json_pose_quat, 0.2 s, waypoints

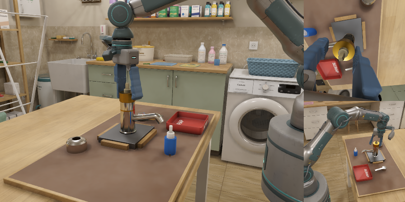R 576 366 158, 0 1 -100, 98 -22 0, 66. Camera 49 972 354, 54 -80 -26, -83 -56 1
{"arm": {"position": [0.576, 0.366, 0.158], "rotation": [0.004, -0.780, -0.626, -0.003], "gripper": 0.066}}

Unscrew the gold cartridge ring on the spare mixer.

{"arm": {"position": [0.576, 0.366, 0.157], "rotation": [0.003, -0.779, -0.627, -0.003], "gripper": 0.027}}
